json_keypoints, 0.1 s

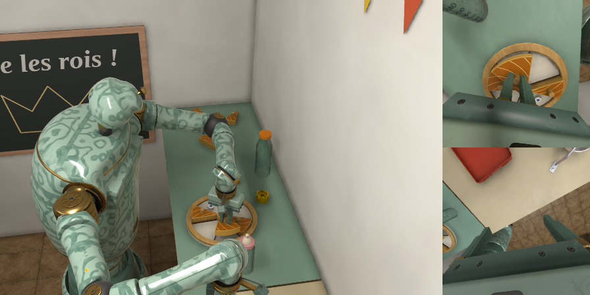R 523 -410 251, 0 0 -100, 0 -100 0, 110. L 461 61 85, 1 1 -100, -97 25 0, 14. Base. Camera 602 -1085 1293, -11 78 -61, 99 14 1
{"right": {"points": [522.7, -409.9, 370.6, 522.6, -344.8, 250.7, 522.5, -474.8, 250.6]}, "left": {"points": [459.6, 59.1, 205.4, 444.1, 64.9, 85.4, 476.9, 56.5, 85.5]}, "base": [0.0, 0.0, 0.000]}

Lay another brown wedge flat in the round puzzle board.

{"right": {"points": [522.7, -409.7, 370.7, 522.6, -344.7, 250.7, 522.5, -474.7, 250.7]}, "left": {"points": [459.4, 60.2, 186.4, 450.9, 64.0, 66.4, 470.2, 59.1, 66.5]}}
